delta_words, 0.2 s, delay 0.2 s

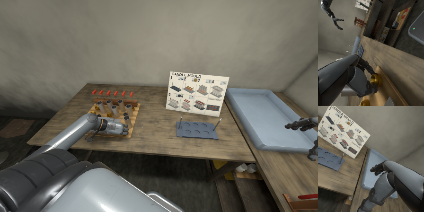R 504 348 182, 1 100 -1, 32 1 95, 96, tips 17 -13 122, 29 106 123, 6 107 125, -18 107 121. L -229 607 379, 20 86 46, -97 10 23, 16, tips 17 -23 124, 25 -67 125, 6 -44 75, -13 -40 67. Base. Head 27 45. Camera 646, 0 70 71, 100 0 0

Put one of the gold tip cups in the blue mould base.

R right 0t500500500i500500500m500500500r500500500 L right 1 up 8 close 16t502478494i498521493m500500495r500500495 B500500500
